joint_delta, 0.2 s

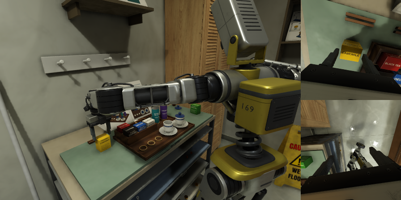R joints 128 95 -115 130 -84 102 -89, 289 -369 197, 0 0 -100, -81 -58 0, 110. L joints 71 95 -83 88 93 -79 18, 321 575 97, 0 -1 -100, 44 -90 1, 71. Torso joints 453. Base. Camera -416 545 501, 90 -30 -31, -32 -95 -4

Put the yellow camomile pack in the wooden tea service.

L483494484494502534499497 B500500500
